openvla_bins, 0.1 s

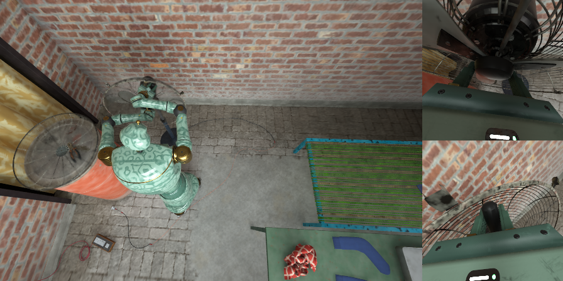R -429 -410 1378, 32 -71 63, 83 53 18, 26. L -557 -271 1606, -35 -41 84, 90 8 42, 72. Base. Camera 2359, -4 -40 -91

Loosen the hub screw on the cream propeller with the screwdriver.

128 128 129 128 128 128 39 128 128 128 128 128 128 153 128 128 128
